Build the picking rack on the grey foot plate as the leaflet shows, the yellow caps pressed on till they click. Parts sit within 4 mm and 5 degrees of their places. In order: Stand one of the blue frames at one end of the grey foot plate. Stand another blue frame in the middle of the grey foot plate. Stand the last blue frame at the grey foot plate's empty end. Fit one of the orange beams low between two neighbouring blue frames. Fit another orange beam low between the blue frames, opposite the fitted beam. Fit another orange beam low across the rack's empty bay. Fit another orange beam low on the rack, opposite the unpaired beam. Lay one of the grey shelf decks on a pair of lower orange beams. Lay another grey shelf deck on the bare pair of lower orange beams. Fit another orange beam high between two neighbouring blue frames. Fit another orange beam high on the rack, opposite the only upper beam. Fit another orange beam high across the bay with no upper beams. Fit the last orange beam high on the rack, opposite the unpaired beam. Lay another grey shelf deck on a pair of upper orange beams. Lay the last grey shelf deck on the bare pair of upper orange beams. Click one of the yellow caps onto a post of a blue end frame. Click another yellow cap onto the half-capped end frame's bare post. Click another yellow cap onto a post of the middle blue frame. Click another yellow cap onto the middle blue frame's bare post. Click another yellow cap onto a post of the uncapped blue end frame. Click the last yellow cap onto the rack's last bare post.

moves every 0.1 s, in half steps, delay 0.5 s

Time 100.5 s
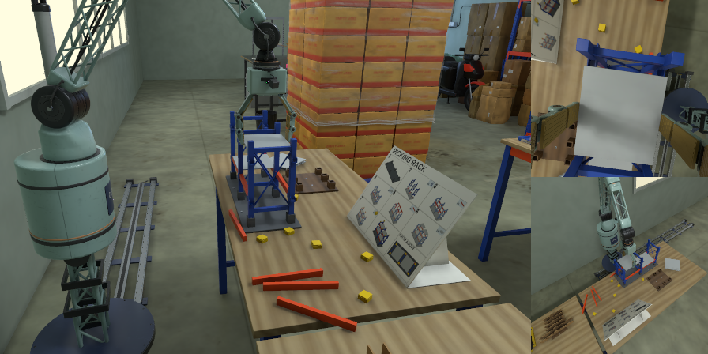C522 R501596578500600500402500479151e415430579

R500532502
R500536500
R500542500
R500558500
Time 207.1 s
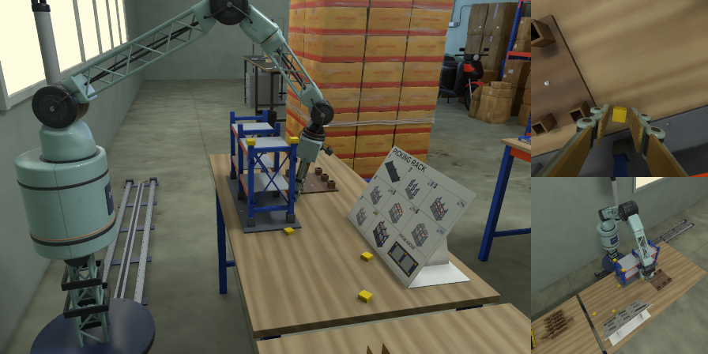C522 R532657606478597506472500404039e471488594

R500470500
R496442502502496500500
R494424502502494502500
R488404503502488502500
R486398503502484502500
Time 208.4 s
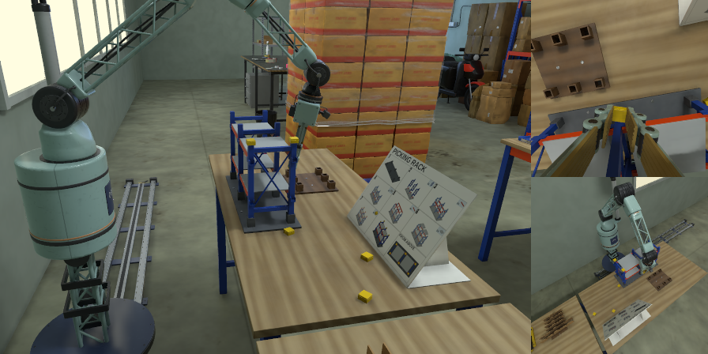C522 R528621607480598505489502401026e455465593

R499406510496484504500
R491422507498486504500
R474444502500488504500
R459468495500488504500
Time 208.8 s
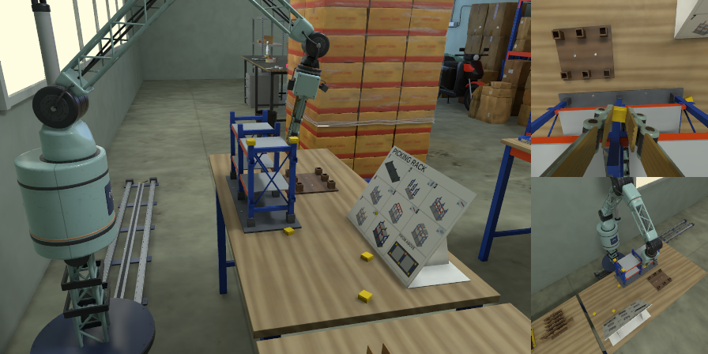C522 R526598609480598499503500400026e445454596

R453488492500490502500
R457500492500494502500
R469504495
R482504498
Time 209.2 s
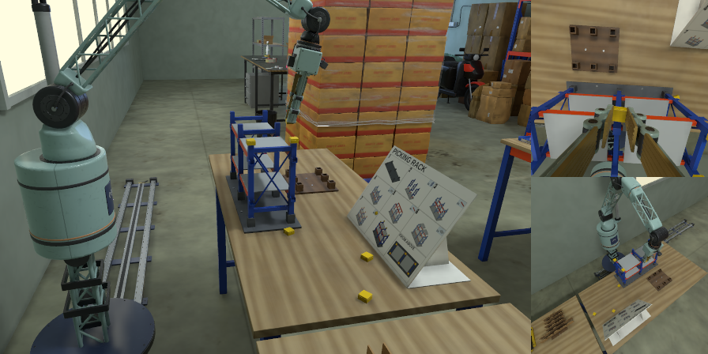C522 R525580610479598496515499401026e437447597

R492502499
R496500498500498502500
R500500500
hold
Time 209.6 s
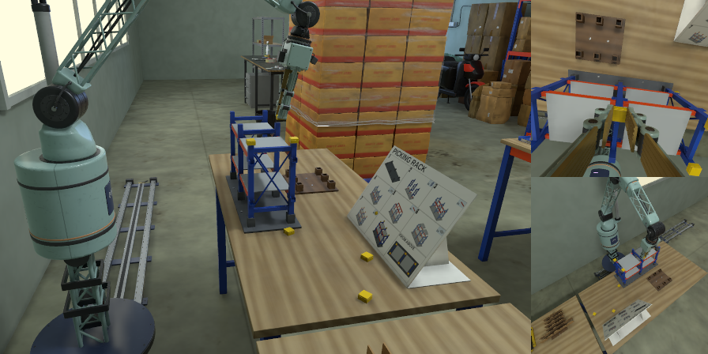C522 R515577609479598495521499402026e430441597

R500502500
R500508500
R502514502
R504520502
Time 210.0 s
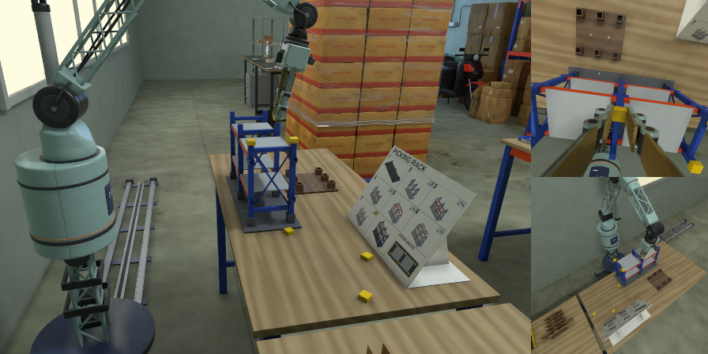C522 R513578609478597495521500402026e429440597

R502520500
R500520500
R500520500502502498500
R500518500
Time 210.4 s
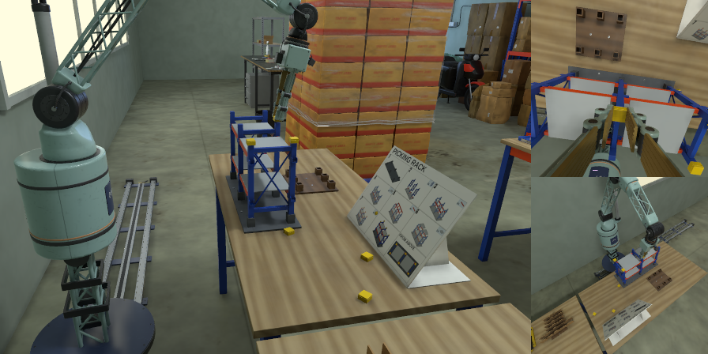C522 R514579609478597495521500402026e429440597

R500518500
hold
hold
R502508500
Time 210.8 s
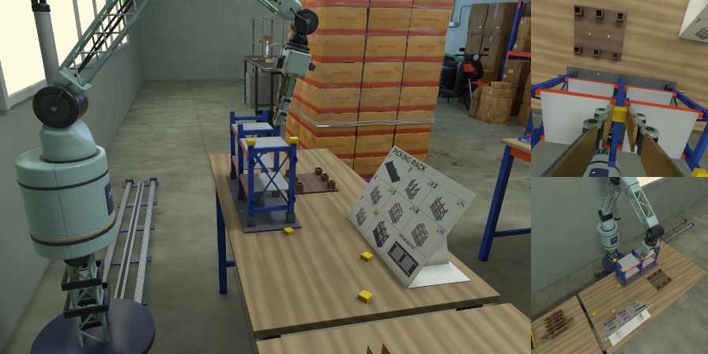C522 R514583609478597495521500402026e431442597

R502498500
R500496500500500498500
hold
hold
hold
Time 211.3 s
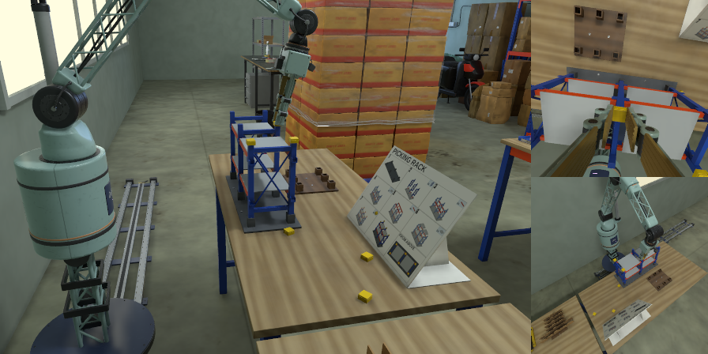C522 R514583609478597495521500402026e432442597

R502504500
R502510500500500500514
hold
hold
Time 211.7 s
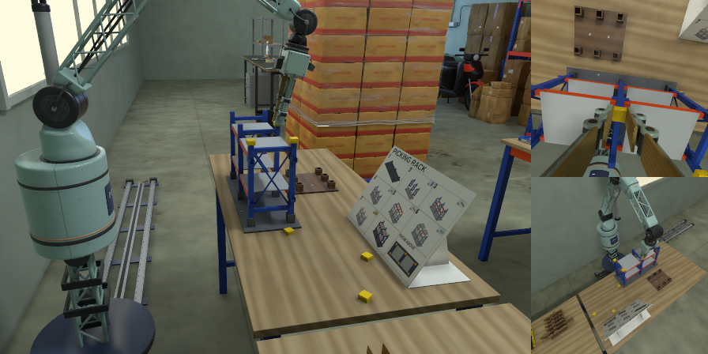C522 R514583609478598495521500402026e431442597

R498504500
hold
hold
hold
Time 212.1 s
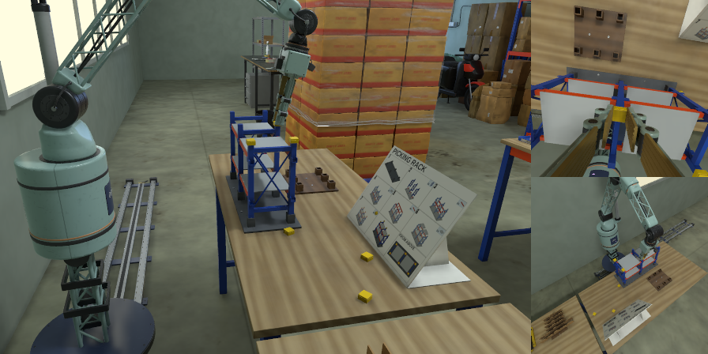C522 R514583609478597495521500402028e431442597

R500486500
R502470498
R511458489
R522458474500498500500
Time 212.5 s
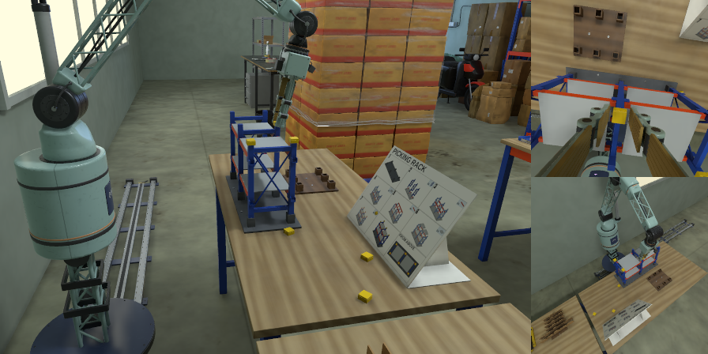C522 R514584609478597495521500402040e432442597

R542476450502496502500
R556496429502494502500
R563522416502492500500
R559536413502490496500
